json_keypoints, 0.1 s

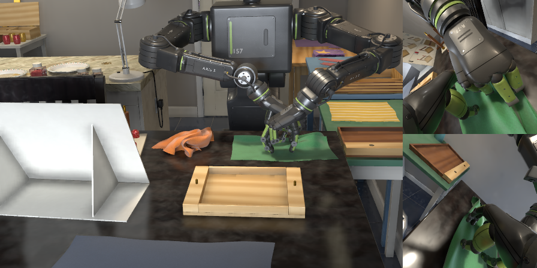R 401 102 926, 10 1 -100, -1 100 1, 43, tips 15 17 125, 24 75 126, 6 75 125, -10 40 66, -21 39 59. L 484 100 925, 1 0 -100, -1 100 0, 42, tips 15 -18 125, 24 -75 125, 6 -75 125, -10 -40 66, -22 -39 60. Base. Camera 1840 70 1482, -93 -14 -35, -13 99 -4
{"right": {"points": [389.4, 100.8, 1045.4, 401.6, 70.7, 925.6, 401.0, 133.7, 926.3], "thumb": [14.7, 17.4, 124.7], "index": [23.8, 75.4, 125.5], "middle": [6.4, 75.5, 125.3], "ring": [-10.1, 40.5, 65.8], "little": [-21.4, 38.9, 59.3]}, "left": {"points": [483.6, 100.1, 1045.4, 484.1, 131.6, 925.5, 484.7, 69.3, 925.3], "thumb": [14.6, -17.9, 124.7], "index": [23.7, -75.1, 125.3], "middle": [6.3, -75.2, 125.1], "ring": [-9.8, -40.3, 66.2], "little": [-21.5, -39.2, 59.5]}, "base": [0.0, 0.0, 0.000]}

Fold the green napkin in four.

{"right": {"points": [390.1, 101.1, 1043.4, 402.2, 70.6, 923.8, 401.5, 133.5, 924.2], "thumb": [14.9, 17.4, 124.7], "index": [24.1, 76.0, 125.7], "middle": [6.4, 75.4, 125.3], "ring": [-10.2, 40.9, 66.0], "little": [-20.6, 39.2, 59.5]}, "left": {"points": [483.9, 99.2, 1042.4, 484.7, 132.1, 922.7, 484.8, 69.0, 922.0], "thumb": [14.7, -18.0, 124.7], "index": [23.8, -75.3, 125.5], "middle": [6.3, -75.4, 125.3], "ring": [-9.8, -40.4, 66.3], "little": [-21.3, -39.2, 60.1]}, "base": [0.0, 0.1, 0.000]}
